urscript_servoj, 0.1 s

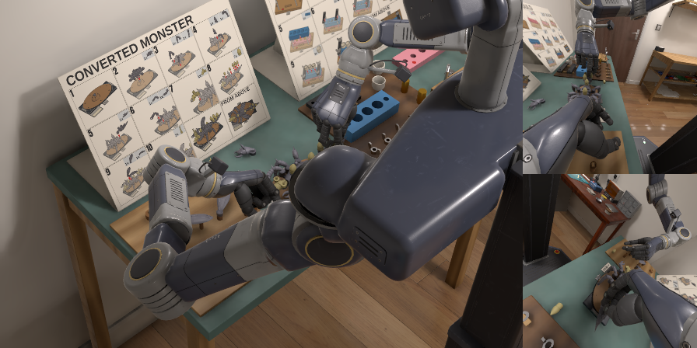R joints 55 69 -100 80 109 -71 -86, 431 -188 77, -1 1 -100, -24 97 1, 0, tips 14 42 123, 23 46 122, 3 52 123, -10 42 56, -22 42 51. L joints 39 55 -92 68 115 -79 -40, 368 51 79, -69 -16 -70, -23 97 0, 13, tips 15 -27 125, 15 -67 126, 7 -44 74, -10 -40 66, -21 -39 60. Torso joints 648. Base. Camera -402 787 1345, 50 -46 -73, -66 -75 1
servoj([0.9658, 1.2027, -1.7429, 1.3970, 1.9019, -1.2449, -1.5028]) # right
rq_move(255) # right
set_thumb([0.014, 0.042, 0.123]) # right
set_index([0.023, 0.046, 0.122]) # right
set_middle([0.003, 0.052, 0.123]) # right
set_ring([-0.010, 0.042, 0.056]) # right
set_little([-0.022, 0.042, 0.051]) # right
servoj([0.6730, 0.9589, -1.6072, 1.1880, 2.0057, -1.3743, -0.7029]) # left
rq_move(219) # left
set_thumb([0.015, -0.027, 0.125]) # left
set_index([0.015, -0.067, 0.126]) # left
set_middle([0.007, -0.044, 0.074]) # left
set_ring([-0.010, -0.040, 0.066]) # left
set_little([-0.021, -0.039, 0.060]) # left
set_torso([0.648])
set_base([0.000, 0.000, 0.0000])

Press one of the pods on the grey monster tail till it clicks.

servoj([0.9652, 1.2016, -1.7419, 1.4051, 1.8987, -1.2369, -1.4943]) # right
set_thumb([0.019, 0.069, 0.109]) # right
set_index([0.021, 0.041, 0.119]) # right
set_middle([0.005, 0.041, 0.118]) # right
set_ring([-0.010, 0.042, 0.057]) # right
servoj([0.6764, 0.9589, -1.6085, 1.1907, 2.0053, -1.3743, -0.7030]) # left
set_little([-0.022, -0.039, 0.059]) # left
set_base([0.000, 0.000, 0.0001])
